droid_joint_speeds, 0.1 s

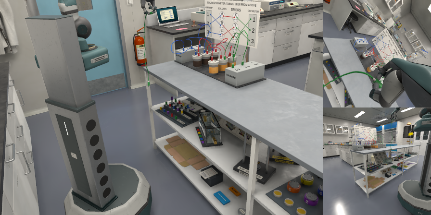R joints 25 -13 130 25 -17, 431 -170 1254, -3 -18 -98, 98 -20 0, 2, tips 18 34 106, 19 57 108, 6 45 63. Torso joints 763. Base. Camera -797 -1131 1437, 71 55 -44, 58 -81 -8

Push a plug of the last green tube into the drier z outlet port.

[0.00, 0.02, -0.06, -0.03, 0.10, 1.00, 0.000, 0.000, 0.000, 0.000, 0.000, 0.000, 0.000, 0.000, 0.000, 0.000, 0.000, 0.000, 0.00]
